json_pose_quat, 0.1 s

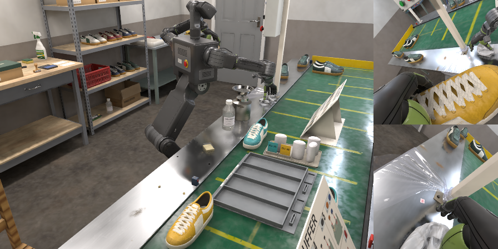R 615 -41 46, 0 2 -100, 88 47 1, 96, tips 14 -11 123, 21 105 124, 4 103 126, -13 104 123, -30 100 104. L 332 277 387, 1 1 -100, -98 20 -1, 74, tips 14 0 124, 21 -89 125, 4 -89 126, -12 -89 122, -27 -89 109. Base. Camera -927 -1618 837, 43 79 -43, 87 -48 -1
{"right": {"position": [0.615, -0.041, 0.046], "rotation": [0.004, -0.513, -0.859, -0.008], "gripper": 0.096, "thumb": [0.014, -0.011, 0.123], "index": [0.021, 0.105, 0.124], "middle": [0.004, 0.103, 0.126], "ring": [-0.013, 0.104, 0.123], "little": [-0.030, 0.100, 0.104]}, "left": {"position": [0.332, 0.277, 0.387], "rotation": [0.007, -0.632, 0.775, 0.001], "gripper": 0.074, "thumb": [0.014, 0.000, 0.124], "index": [0.021, -0.089, 0.125], "middle": [0.004, -0.089, 0.126], "ring": [-0.012, -0.089, 0.122], "little": [-0.027, -0.089, 0.109]}, "base": [0.000, 0.000, 0.000]}

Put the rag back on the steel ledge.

{"right": {"position": [0.615, -0.041, 0.047], "thumb": [0.016, -0.017, 0.121], "index": [0.021, 0.106, 0.124], "middle": [0.004, 0.106, 0.125], "ring": [-0.012, 0.107, 0.122], "little": [-0.029, 0.104, 0.103]}, "left": {"position": [0.332, 0.266, 0.421], "rotation": [0.006, -0.691, 0.723, 0.002], "gripper": 0.059, "thumb": [0.015, -0.046, 0.116], "index": [0.020, -0.064, 0.123], "middle": [0.004, -0.076, 0.124], "ring": [-0.012, -0.083, 0.122], "little": [-0.027, -0.087, 0.110]}}
